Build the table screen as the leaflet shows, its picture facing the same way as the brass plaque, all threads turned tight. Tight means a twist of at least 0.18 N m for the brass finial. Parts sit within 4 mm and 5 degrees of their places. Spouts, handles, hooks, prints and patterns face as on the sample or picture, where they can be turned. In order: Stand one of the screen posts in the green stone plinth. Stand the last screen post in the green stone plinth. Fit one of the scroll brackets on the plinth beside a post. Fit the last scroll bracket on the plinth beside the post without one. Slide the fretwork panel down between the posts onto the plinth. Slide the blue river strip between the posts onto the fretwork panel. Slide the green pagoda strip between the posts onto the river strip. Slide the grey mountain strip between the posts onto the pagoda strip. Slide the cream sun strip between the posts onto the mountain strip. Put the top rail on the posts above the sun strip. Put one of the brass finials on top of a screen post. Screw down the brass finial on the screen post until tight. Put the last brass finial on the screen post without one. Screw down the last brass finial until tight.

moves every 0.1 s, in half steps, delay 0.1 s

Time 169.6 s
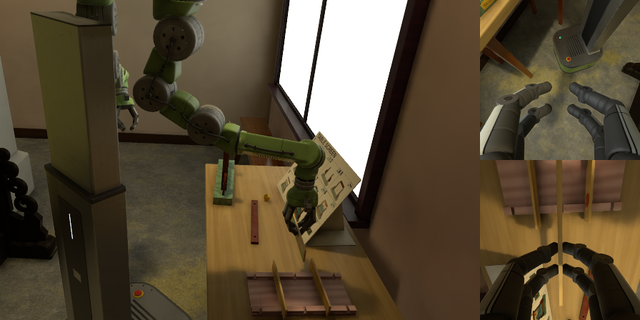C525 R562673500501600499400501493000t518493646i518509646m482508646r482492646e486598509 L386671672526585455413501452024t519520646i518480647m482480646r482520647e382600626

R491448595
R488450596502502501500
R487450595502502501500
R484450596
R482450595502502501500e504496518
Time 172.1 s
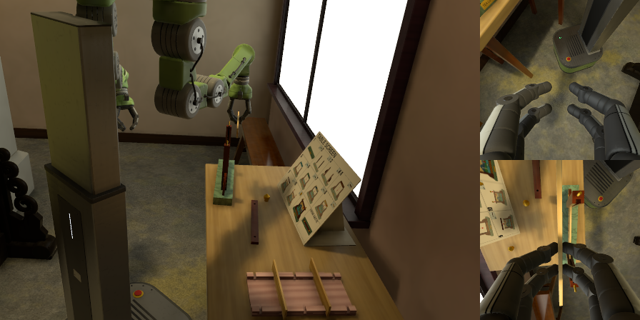C525 R510633622501600499400501501000t518493646i518509646m482508646r482492646e482587552 L386671672526585455413501452024t519520646i518480647m482480646r482520647e382600626

R473528524
R491526504
R500516496
hold
hold
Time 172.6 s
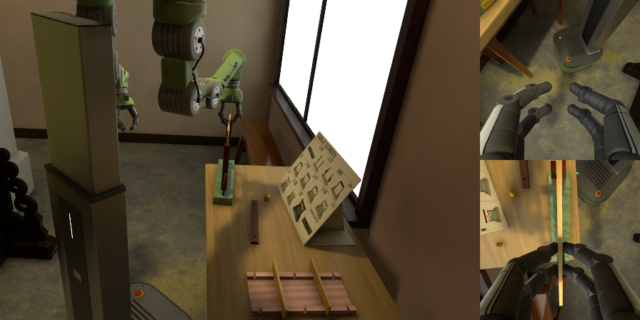C525 R503639628500600499400500502000t518493646i518509646m482508646r482492646e480590556 L386671672526585455413501452024t519520646i518480647m482480646r482520647e382600625

hold
hold
hold
hold
R501496494i500476486r500521489
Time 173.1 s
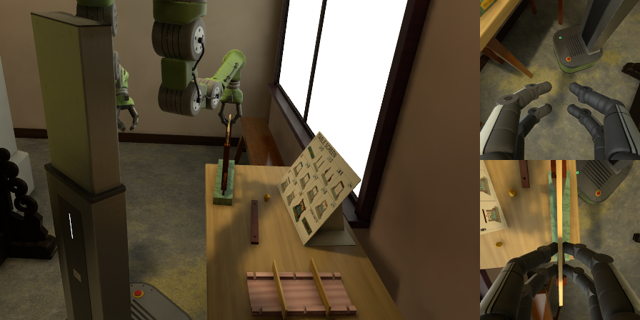C525 R503639628500600500400500502000t518493646i518509646m482508646r482492646e480590556 L386671672526585455413501452024t519520646i518480647m482480646r482520647e382600626

hold
hold
hold
R498510499
R498522499498498499500
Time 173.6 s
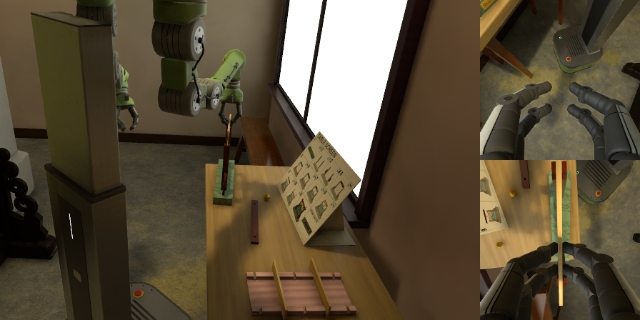C525 R504639628500600500400500502000t518493646i518508646m482508646r482492646e480590555 L386671672526585455413501452024t519520646i518480647m482480646r482520647e382600626

R499526497
R499524497
R499526497
R499532497
R499550497
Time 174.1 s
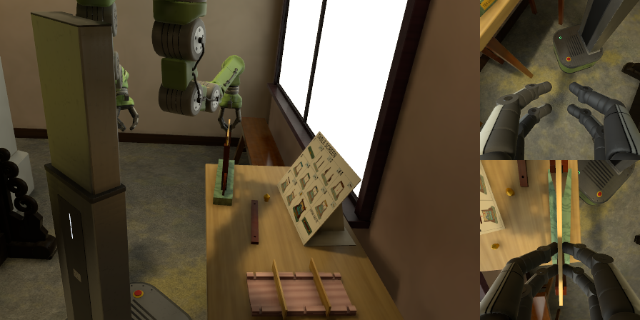C525 R503646628501600499400501501000t518493646i518508646m482508646r482492646e480593556 L386671672526585455413501452024t519520646i518480647m482480646r482520647e382600626

R500570496
R500582496
R501584498
R501572498
R500558496
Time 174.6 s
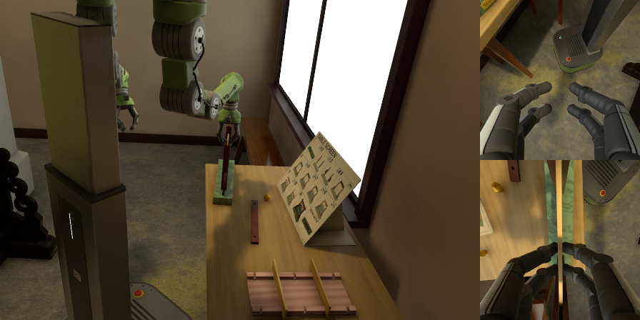C525 R503664628501600498400501501000t518493646i518508646m482508646r482492646e479599555 L386671672526585455413501452024t519520646i518480647m482480646r482520647e382600626

R500538496
R500524496
R499510497
hold
hold
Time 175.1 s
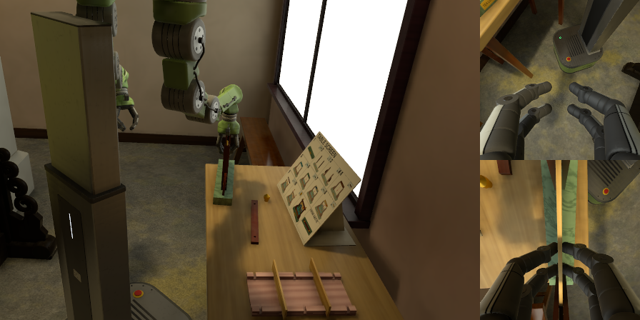C525 R503674628501600499400501501000t518493646i518508646m482508646r482492646e479602555 L386671672526585455413501452024t519520646i518480647m482480646r482520647e382600626

hold
Rt500508496i500487494m500488494r500511495
Rt500499500i500499500m500499500r500501500
Ri500501500m500501500r500499500
Rt500499500i500502500m500502500r500499500
Rt500499500i500502500m500502500r500499500
Rt500498500i500502500m500502500r500498500
Rt500496500i500503500m500503500r500496500
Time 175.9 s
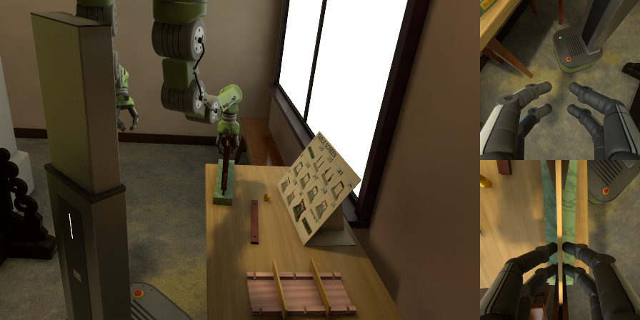C525 R503674628501600499400501501005t518490647i518511647m482511646r482490646e479602555 L386671672526585455413501452024t519520646i518480647m482480646r482520647e382600626

hold
Rm500502500r500498500
Rr500499500
R501490498t500495500i500505500m500505500r500495500
R501474498i500505500m500505500
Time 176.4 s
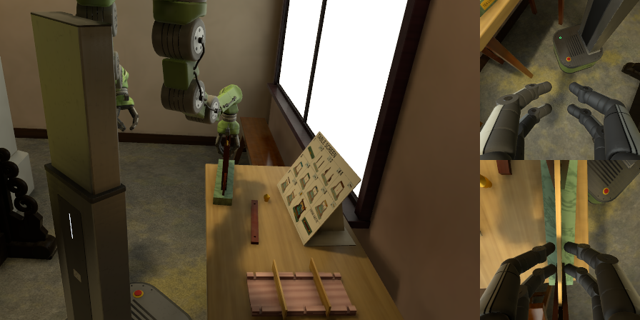C525 R503674628501600499400501501012t518486647i518514647m482514647r482486646e479602555 L386671672526585455413501452024t519520646i518480647m482480646r482520647e382600626

R502460496
R500456496
R499466497i500501500m500501500
R499482497m500501500
hold
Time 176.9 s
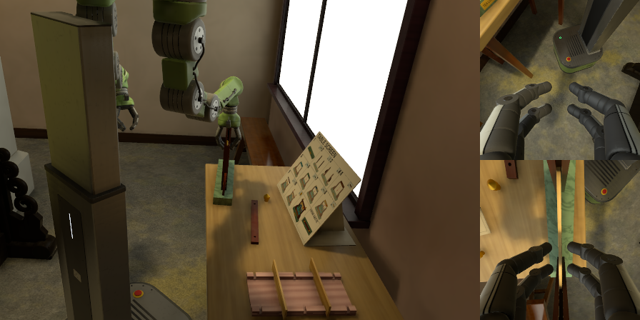C525 R503665628501600499400501501021t518481647i518519647m482518647r482482646e479601555 L386671672526585455413501452024t519520646i518480647m482480646r482520647e382600626

hold
hold
R511492488500504500500
R523484474500510500500
R543472455500520500500
R559462439500530500500e513494464 Le501502503
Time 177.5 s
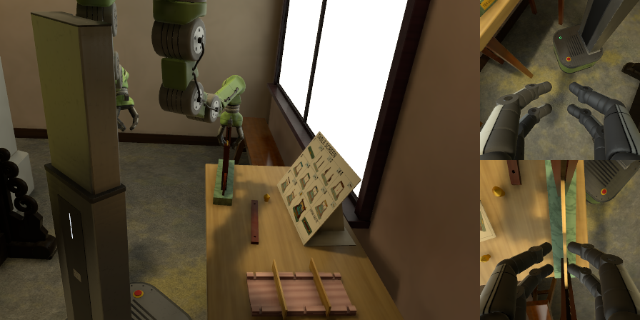C525 R506663625501600499400501506021t518481647i518519647m482519647r482482646e480601553 L386671672526585455413501452024t519520646i518480647m482480646r482520647e382600626

R565458426500538500500e514492458 Le501504503
R563460418500542500500
R560468412500544500500
R555474407498548499500
R548484403498550499500
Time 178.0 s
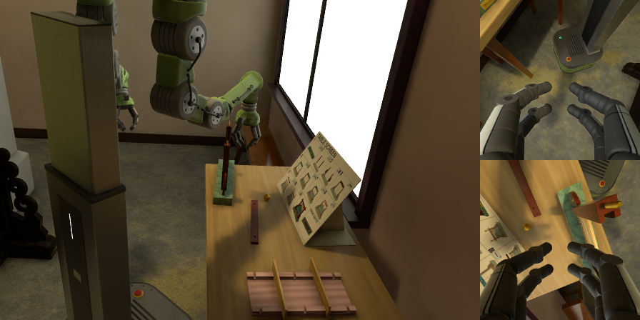C525 R523654605500600500409500540021t518481647i518519647m482519647r482481646e482600541 L386671672526585455413501452024t519520646i518480647m482480646r482520647e382601626

R542492398500552500500
R540500394499552502500
R537506395497554501500
R535510394498556499500
R535514394498558499500
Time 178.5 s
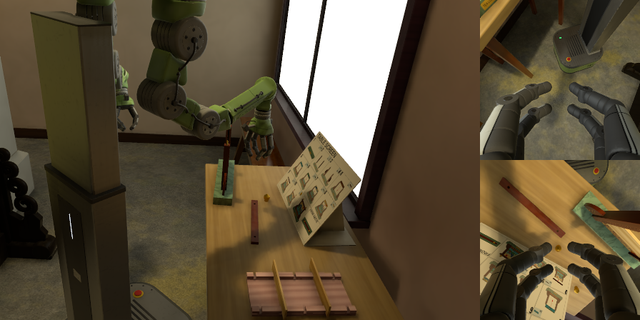C525 R533653579500600500437500578021t518481647i518519647m482519647r482481646e480603527 L386671672526585455413501452024t519520646i518480647m482480646r482520647e382601626

R534518396500558500500
R532520395500558500500
R532522395498560499500
R534522396497560501500e491506479 Le500502500
R534524396497560501500e495504484
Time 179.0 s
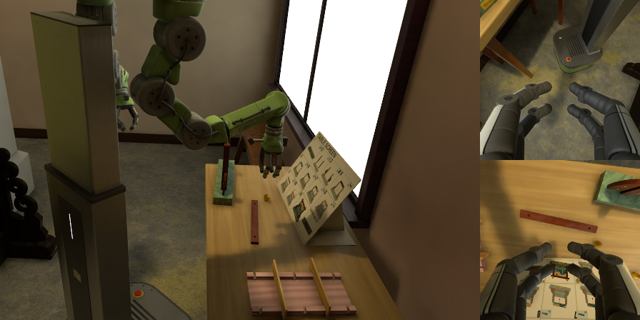C525 R542657553500600500486500599021t518481647i518519647m482519647r482481646e475608517 L386671672526585455413501452024t519520646i518480647m482480646r482520647e382601626

R535524398498558499500
R535524398498558499500
R537524399500558500500
R538526398498558499500
R538526398498558499500
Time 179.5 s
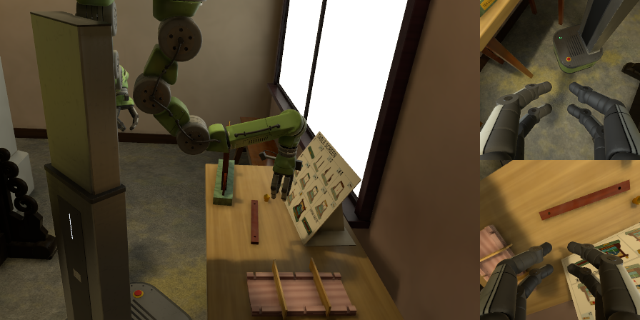C525 R552664526499600501538500593021t518481647i518519647m482519647r482481646e476610514 L386671672526585455413501452024t519520646i518480647m482480646r482520647e382601626

R537526399498556499500
R539526400498554499500
R540526401498552499500
R540528401498550499500
R540528401498548499500e526504487 Le501490503
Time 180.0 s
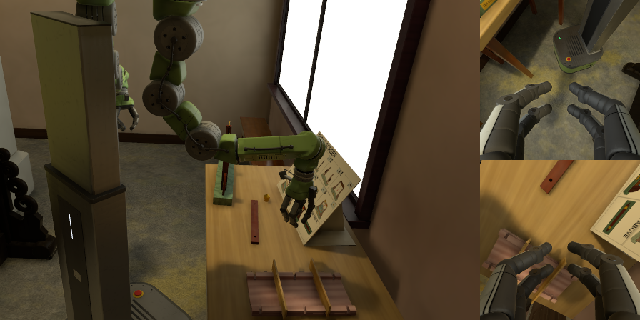C525 R562671500499600501578500563021t518481647i518519647m482519647r482481646e485612510 L386671672526585455413501452024t519520646i518480647m482480646r482520647e382601626

R540528401499548497500e550496468
R542528402500546500500
R544528403498542499500
R543528405498538499500
R542530411498536499500
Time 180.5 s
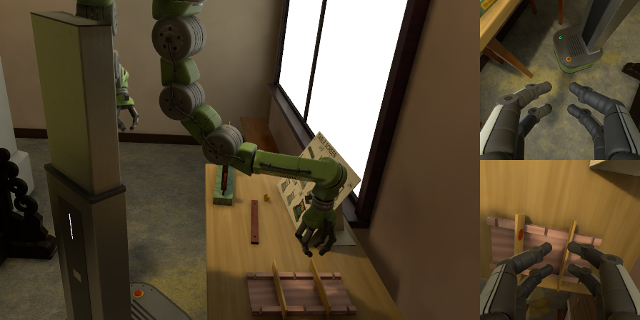C525 R573679475499600501596500527021t518481647i518519647m482519647r482481646e499610501 L386671672526585455413501452024t519520646i518480647m482480646r482520647e382600626

R535528428499528497500
R525526450499518497500
R512526474498510499500
R502526492
R497518501
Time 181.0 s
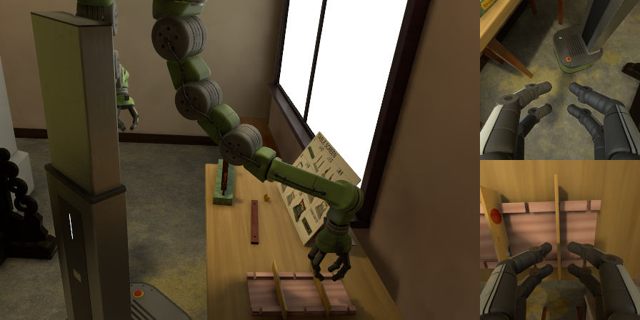C525 R579687461499600501600501507021t518481647i518519647m482519647r482481646e511605491 L386671671526586455413501452024t519520646i518480647m482480646r482520647e382600626

hold
R500500500
hold
R498502499
R496512498
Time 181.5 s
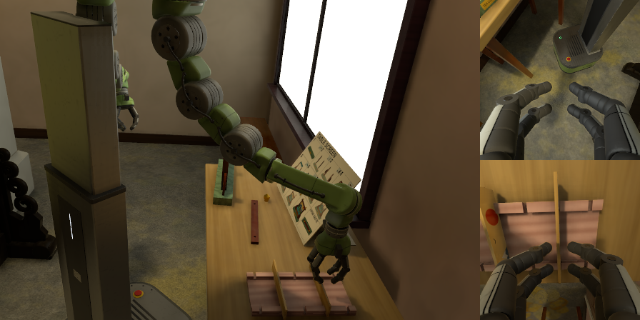C525 R580688461500600500600500508021t518481647i518519647m482519647r482481646e512605491 L386671672526586455413501452024t519520646i518480647m482480646r482520647e382600626

R494524499501498498500
R494538499
R497546501
R498540499
R498524499498500499500
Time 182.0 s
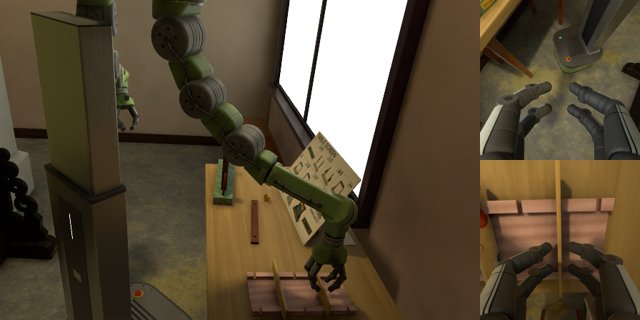C525 R579697461500600500600500509021t518481647i518519647m482519647r482481646e513604490 L386671672526585455413501452024t519520646i518480647m482480646r482520647e382600626

R498510499
hold
hold
hold
hold
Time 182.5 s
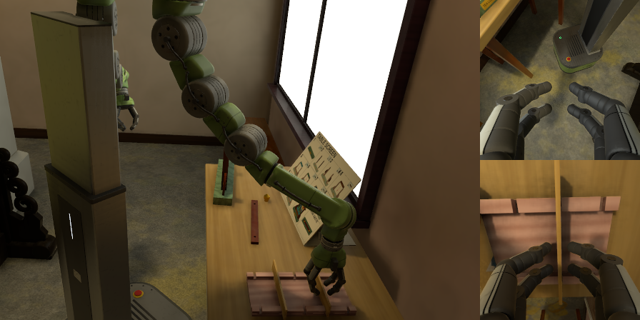C525 R579699461501600500600499509021t518481647i518519647m482519647r482481646e515604490 L386671672526586455413501452024t519520646i518480647m482480646r482520647e382600626

hold
R498500499
hold
R497500501
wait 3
Rt500505500i500495500m500495500r500504500
hold
Rt500505500i500495500m500495500r500504500
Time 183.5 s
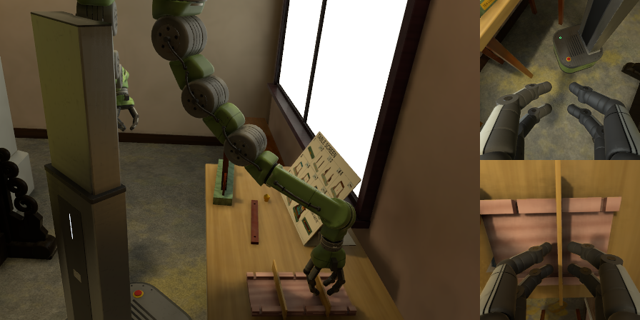C525 R579700461501600500600499509020t518482647i518518647m482518647r482482646e515604490 L386671672526586455413501452024t519520646i518480647m482480646r482520647e382600626

Rt500505500i500495500m500495500r500505500
Rt500505500i500495500m500495500
Rt500505500i500495500m500495500r500505500
Rt500505500i500495500m500495500r500505500
Rt500501500i500499500m500495500r500505500
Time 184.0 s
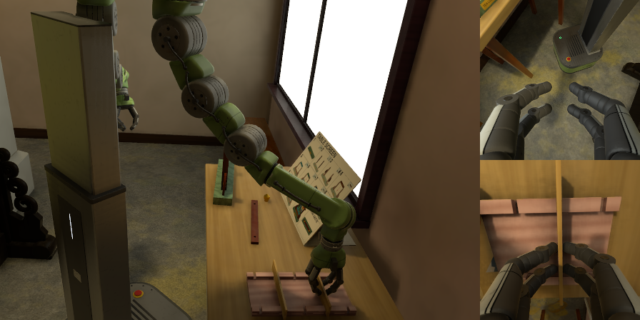C525 R579700461501600500600499509004t518490647i518511647m482511647r482489646e515604490 L386671672526586455413501452024t519520646i518480647m482480646r482520647e382600626

Rm500499499r500505500
Rt500508496i500490495m500490495r500508496
Rt500514493i500480490m500482490r500517491
Rt500519491i500474486m500474486r500523487
Rt500517491
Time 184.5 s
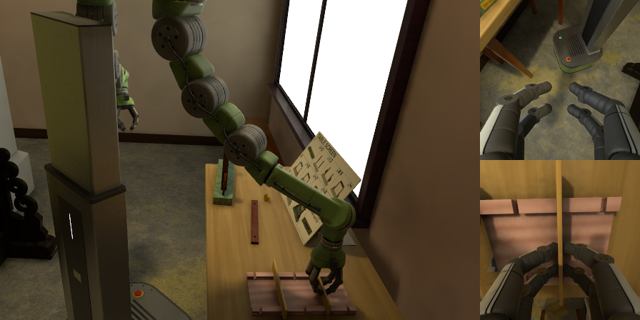C525 R579700461501600500600499509001t518492646i518509646m482509646r482492646e515604490 L386671672526586455413501452024t519520646i518480647m482480646r482520647e382600626

Rm500476487
hold
hold
R498482499
R498466499
R498458504500498500500
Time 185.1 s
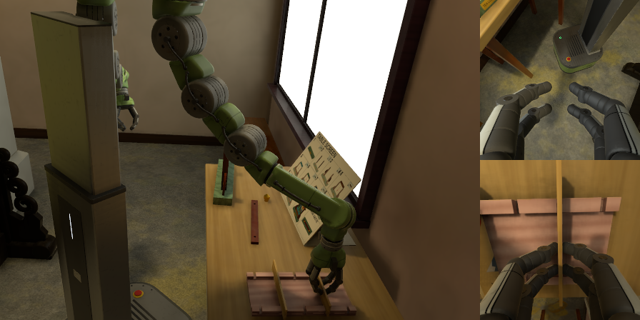C525 R579698461501600500600499509000t518493646i518509646m482508646r482492646e514605490 L386671671526586455413501452024t519520646i518480647m482480646r482520647e382600626

R497460514500496500500
R495462543500488500500
R494464570500478500500
R492464589502468501500
R489460599502464501500
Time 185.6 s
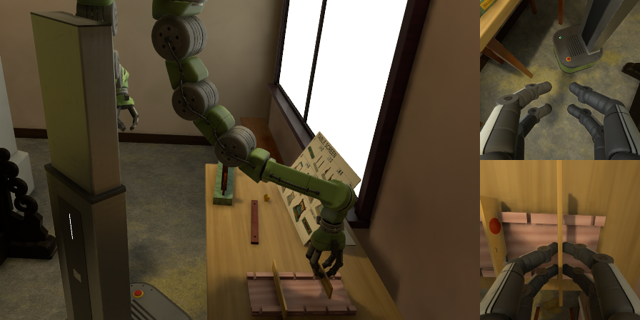C525 R578688470501600499598499517000t518493646i518509646m482508646r482492646e507608496 L386671671525586455413501452024t519520646i518480647m482480646r482520647e382600626

R487460600502462501500
R485460599500458500500
R485460599500456500500
R484460601502454501500
R482460600502452501500
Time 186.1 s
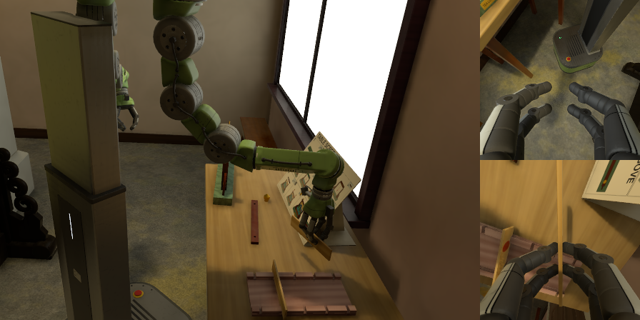C525 R575678496501600499586499551000t518493646i518509646m482508646r482492646e498611507 L386671672525586455413500452024t519520646i518480647m482480646r482520647e382600626

R481460597501450503500
R480460599501450503500
R480460599502448501500m500477488r500523487
R477460597502448501500
R475460596502446501500
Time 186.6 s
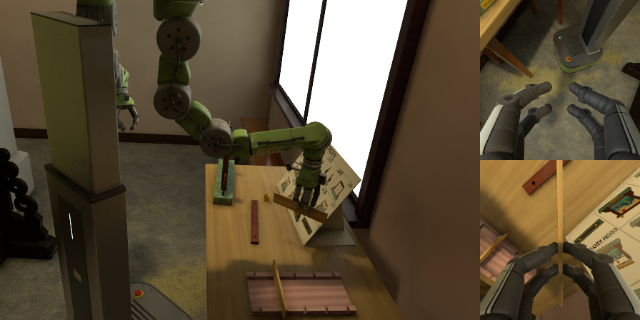C525 R570667522501600500555500584000t518493646i518509646m482508646r482492646e493610514 L386671672525585455413500452024t519520646i518480647m482480646r482520647e382600626

R473460595502446501500
R472460597502444501500
R471460596502444501500
R469462595502444501500
R467462594500444500500
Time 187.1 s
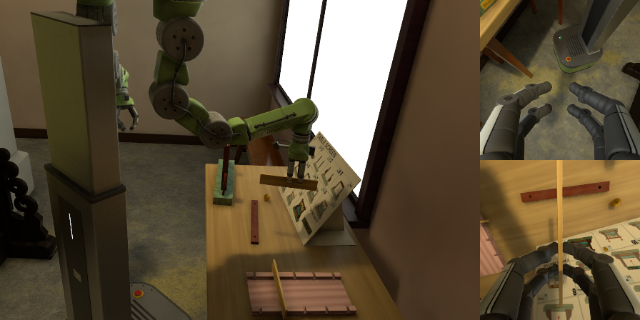C525 R563657548501600500508500600000t518493646i518509646m482508646r482492646e491607521 L386671672526585455413501452024t519520646i518480647m482480646r482520647e382600626

R465462593500444500500
R462462591502446501500
R459462592502446501500
R457462591502446501500
R454464589502446501500
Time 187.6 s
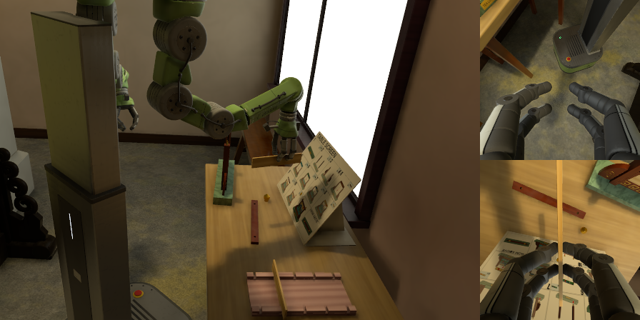C525 R553647573501600500458500591000t518493646i518509646m482508646r482492646e491602530 L386671672526585455413501452024t519520646i518480647m482480646r482520647e382600626

R450466587502448501500
R448466588500448500500
R444468586500450500500
R439470583502450501500
R436474579502452501500
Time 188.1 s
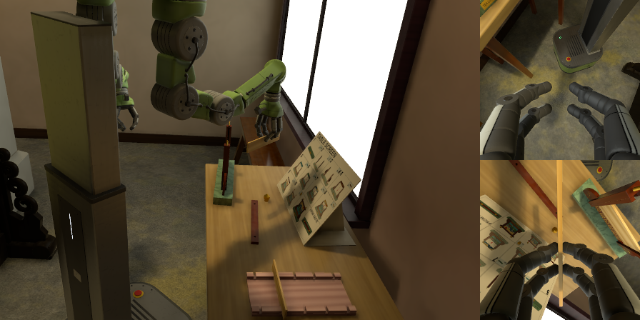C525 R540638597501600500421501561000t518493646i518509646m482508646r482492646e490595540 L386671672526585455413501452024t519520646i518480647m482480646r482520647e382600626

R431478576502454501500
R426484573502458501500
R421488569502460501500
R415496563502460501500
R413504555502464501500
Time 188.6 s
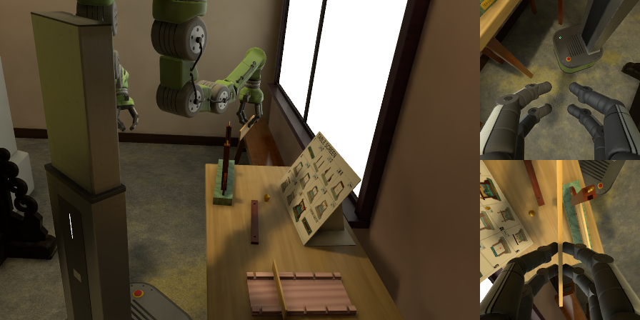C525 R521634618500600500403500525000t518493646i518509646m482508646r482492646e486590551 L386671672526585455413501452024t519520646i518480647m482480646r482520647e382600626

R423514540500472500500
R440518526500480500500
R466524511502488501500
R488522500
R500516496
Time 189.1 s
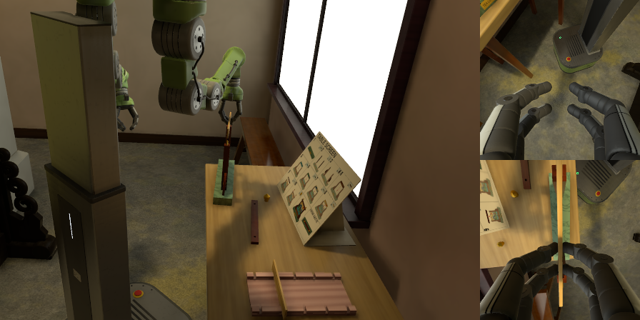C525 R503638628501600500400501501000t518493646i518509646m482508646r482492646e480592556 L385671672526585455413501452024t519520646i518480647m482480646r482520647e382600626

hold
hold
hold
hold
hold
hold
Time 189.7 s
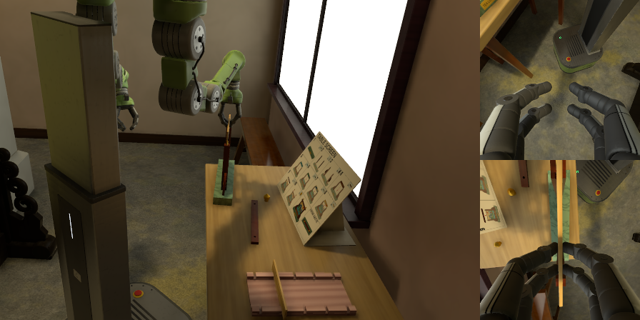C525 R503640628500600501400500501000t518493646i518509646m482508646r482492646e480593555 L386671672526585455413501452024t519520646i518480647m482480646r482520647e382600626

R503498495
hold
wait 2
R499506497498500499500 L499496497
R499516497496500498500
R499522497
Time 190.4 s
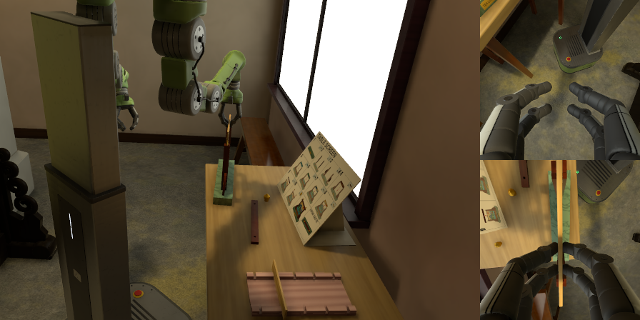C525 R503640628500600500400500501000t518493646i518509646m482508646r482492646e480593555 L386671672526585455413501452024t519520646i518480647m482480646r482520647e382600626

R499526497
R499528497
R498532495
R500548496
R499564497
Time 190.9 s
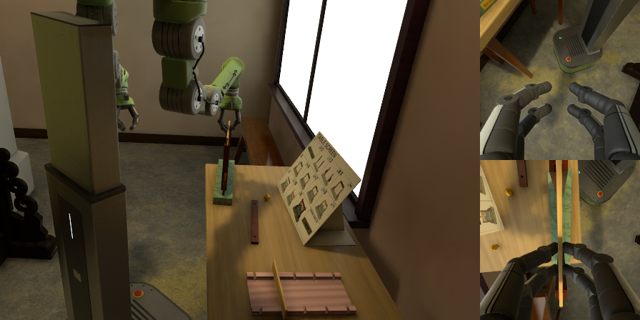C525 R503648628501600499400501501000t518493646i518509646m482508646r482492646e479596555 L386671672526585455413501452024t519520646i518480647m482480646r482520647e382600626

R499564497
R499552497
R500538496
R500522496
R499508497
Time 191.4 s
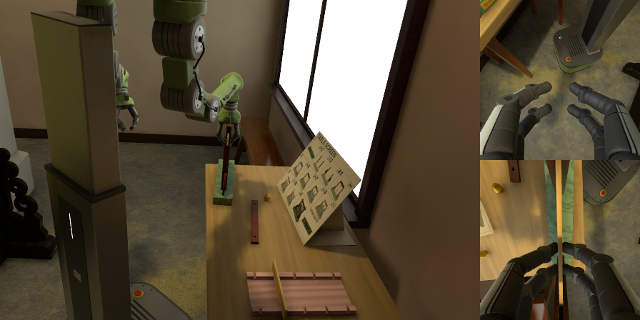C525 R503662628501600498400501501000t518493646i518509646m482508646r482493646e479601555 L386671672526585455413501452024t519520646i518480647m482480646r482520647e382600626

hold
Rr500524486
hold
hold
hold
R499500497
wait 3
